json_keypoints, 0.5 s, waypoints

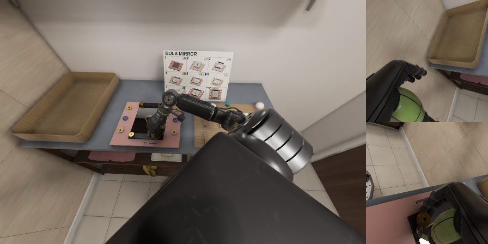R 389 -177 47, 0 0 -100, 10 99 0, 20, tips 15 29 124, 24 64 126, 6 64 126, -10 43 56, -22 42 50. L 441 274 450, 0 0 -100, -100 0 0, 96, tips 15 12 123, 21 -106 124, 4 -106 125, -13 -107 122, -28 -104 102. Base. Head -44 55. Camera 74 -49 619, 41 -40 -82, -69 -72 0
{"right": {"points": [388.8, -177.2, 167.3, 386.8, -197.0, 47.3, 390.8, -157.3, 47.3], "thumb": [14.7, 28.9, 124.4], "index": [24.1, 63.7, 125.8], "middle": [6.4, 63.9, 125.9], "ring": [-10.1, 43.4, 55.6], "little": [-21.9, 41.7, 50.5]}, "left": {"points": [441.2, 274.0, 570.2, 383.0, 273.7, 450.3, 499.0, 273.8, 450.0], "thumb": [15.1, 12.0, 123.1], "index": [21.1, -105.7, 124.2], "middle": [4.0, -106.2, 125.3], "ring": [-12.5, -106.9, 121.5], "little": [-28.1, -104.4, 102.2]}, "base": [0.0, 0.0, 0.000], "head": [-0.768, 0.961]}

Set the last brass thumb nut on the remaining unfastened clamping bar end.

{"right": {"points": [389.2, -178.9, 166.3, 382.8, -206.3, 46.1, 397.1, -150.2, 46.5], "thumb": [14.8, 21.1, 124.4], "index": [23.3, 74.1, 124.8], "middle": [6.5, 73.5, 124.8], "ring": [-10.1, 41.4, 59.6], "little": [-22.0, 40.7, 53.5]}, "left": {"points": [442.1, 273.5, 569.9, 383.9, 273.4, 450.0, 499.9, 273.5, 449.8]}, "base": [0.0, 0.1, 0.000], "head": [-0.765, 0.961]}
